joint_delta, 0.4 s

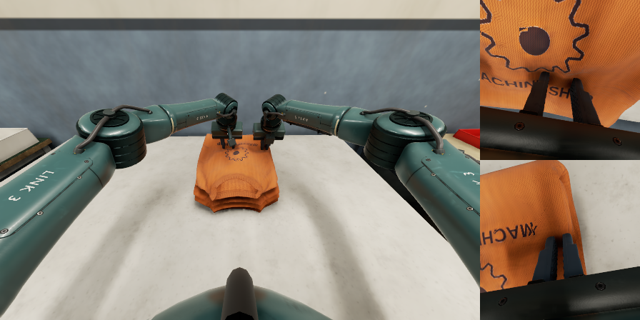R joints 95 13 -103 52 -93 67 -139, 678 -104 883, 37 1 -93, 2 -100 -1, 9. L joints 95 1 -106 41 -90 67 -137, 682 47 886, 37 2 -93, -1 100 1, 29. Torso joints 309. Base. Head 0 38. Camera 115 0 1250, 79 0 -61, 0 -100 0

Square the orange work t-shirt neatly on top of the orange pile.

R496498499496499498499501 L496496500491501498495500 B500500500
